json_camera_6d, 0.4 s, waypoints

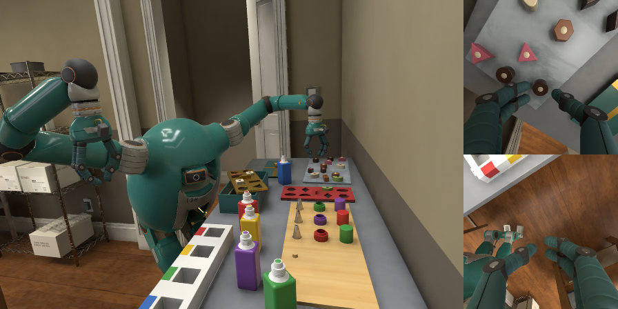R -311 54 662, 9 97 23, -65 23 -72, 12, tips 0 -15 145, 12 14 146, -12 14 147. L 386 -3 1278, 9 97 23, -94 16 -30, 34, tips 0 26 145, 12 -25 146, -12 -25 147. Base. Camera 378, -9 -97 -23
{"right": {"position": [-0.311, 0.054, 0.662], "rotation": [0.753, 0.087, -0.652, -0.652, 0.230, -0.722], "gripper": 0.012, "thumb": [0.000, -0.015, 0.145], "index": [0.012, 0.014, 0.146], "middle": [-0.012, 0.014, 0.147]}, "left": {"position": [0.386, -0.003, 1.278], "rotation": [0.326, 0.189, -0.926, -0.941, 0.155, -0.299], "gripper": 0.034, "thumb": [0.000, 0.026, 0.145], "index": [0.012, -0.025, 0.146], "middle": [-0.012, -0.025, 0.147]}, "base": [0.000, 0.000, 0.000]}

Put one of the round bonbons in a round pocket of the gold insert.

{"right": {"position": [-0.311, 0.055, 0.662], "rotation": [0.754, 0.085, -0.652, -0.652, 0.228, -0.723], "gripper": 0.012, "thumb": [0.000, -0.015, 0.145], "index": [0.012, 0.014, 0.146], "middle": [-0.012, 0.014, 0.147]}, "left": {"position": [0.387, 0.012, 1.282], "rotation": [0.318, 0.190, -0.929, -0.944, 0.154, -0.291], "gripper": 0.034, "thumb": [0.000, 0.026, 0.145], "index": [0.012, -0.024, 0.146], "middle": [-0.012, -0.024, 0.146]}, "base": [0.000, 0.000, -0.001]}
